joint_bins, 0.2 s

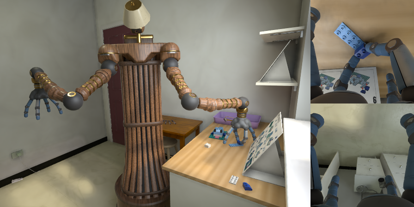R joints 17 64 75 123 -75 -115 -144, 230 -701 286, 0 0 -100, 98 17 0, 195, tips 0 -110 179, 109 0 179, 0 109 179, -109 0 179. L joints 1 61 102 104 -59 -86 -108, 371 686 34, -1 0 -100, -100 -2 1, 25, tips 0 23 177, 116 0 177, 1 -21 177, -115 0 177. Torso joints 369. Base. Camera 1487 -11 566, -98 8 -20, 9 100 -4

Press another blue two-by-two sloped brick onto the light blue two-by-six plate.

128 128 128 128 128 128 128 255 128 128 128 128 128 128 128 128 128 128 128 128 128 127 129 127 129 129 128 13 128 128 128 128 128 128 128 128 128 128 128 128 128 128 128 128
